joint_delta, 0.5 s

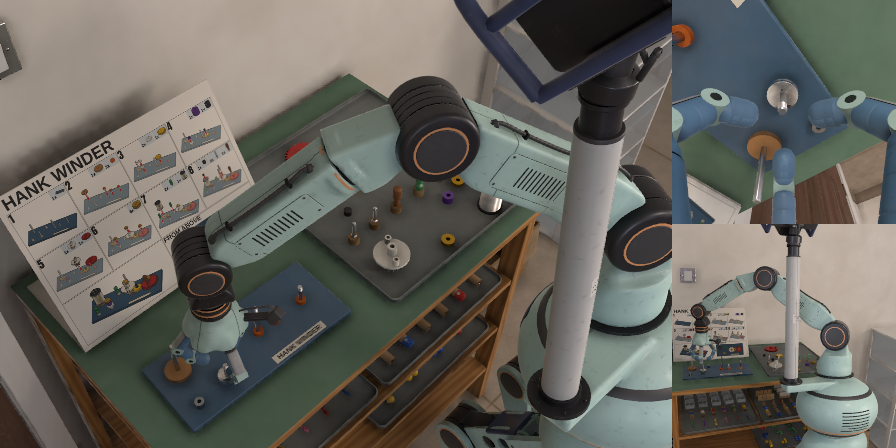R joints -60 47 74 -9 55 -48, 287 529 81, 0 -1 -100, -39 92 0, 40, tips 0 -29 134, 24 14 134, -24 14 134. Torso joints 252. Base. Camera -310 821 1162, 49 -43 -76, -66 -75 0

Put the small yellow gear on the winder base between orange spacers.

R500500500500500500602t500447513i546527513m453527513
